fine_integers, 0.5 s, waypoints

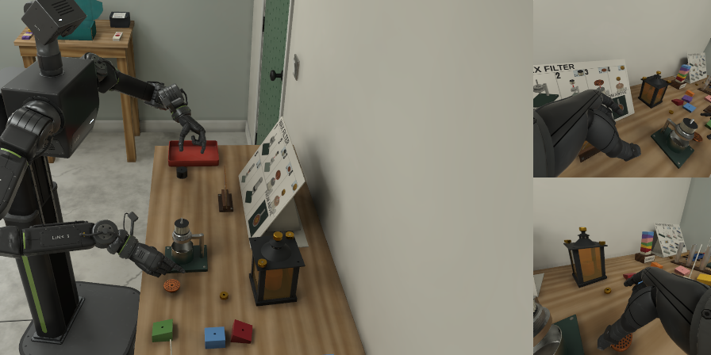R 478 -342 99, 53 42 -73, 75 -63 18, 61, tips 13 -11 103, 13 89 104, 5 37 63, -9 34 56, -18 33 50. L 460 28 253, 0 -71 -71, -100 0 0, 37, tips 12 -5 105, 13 -73 106, 6 -37 62, -8 -33 55, -18 -32 50. Base. Camera 762 -1342 1096, -3 83 -56, 99 9 7
47764,-34207,9948,-24902,-12678,-10805,6083,1270,-1059,10322,1309,8893,10388,529,3675,6257,-879,3365,5578,-1839,3305,5046,46015,2770,25293,17631,-17584,7291,3732,1231,-522,10459,1263,-7342,10565,551,-3686,6198,-810,-3347,5530,-1763,-3238,5037,0,0,0

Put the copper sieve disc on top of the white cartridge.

45453,-34651,6408,-25325,-9630,-9801,6086,1252,-1034,10330,1305,8904,10414,519,3666,6306,-881,3368,5558,-1819,3305,5044,46058,2783,25268,17633,-17581,7292,3740,1227,-528,10460,1267,-7356,10565,552,-3686,6208,-799,-3344,5533,-1740,-3237,5044,3,-1,0
